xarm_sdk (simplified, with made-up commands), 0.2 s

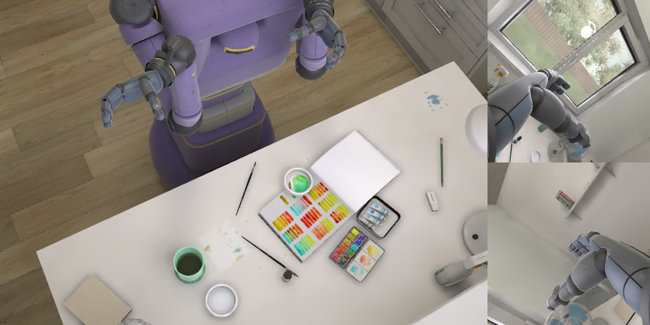R 461 -379 563, 94 -33 10, -33 -94 0, 83, tips 17 -11 104, 26 92 107, 7 92 107. L 463 22 564, 42 -90 10, -90 -43 -4, 83, tips 17 11 104, 26 -92 107, 7 -92 107. Camera 984 -449 1432, -36 23 -91, 44 89 5
right.set_servo_cartesian([461.4, -378.7, 562.8, -0.3, -84.3, 161.1])
right.set_gripper_position(850)
right.move_thumb(16.7, -10.8, 104.2)
right.move_index(26.3, 91.7, 106.6)
right.move_middle(7.2, 91.7, 106.6)
left.set_servo_cartesian([462.8, 21.7, 563.9, -20.1, -83.7, 135.4])
left.set_gripper_position(850)
left.move_thumb(16.7, 10.8, 104.2)
left.move_index(26.3, -91.8, 106.6)
left.move_middle(7.2, -91.8, 106.6)

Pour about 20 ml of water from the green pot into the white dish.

right.set_servo_cartesian([462.4, -378.3, 563.5, 1.1, -84.7, 159.7])
left.set_servo_cartesian([463.7, 21.6, 564.7, -19.0, -83.9, 134.6])
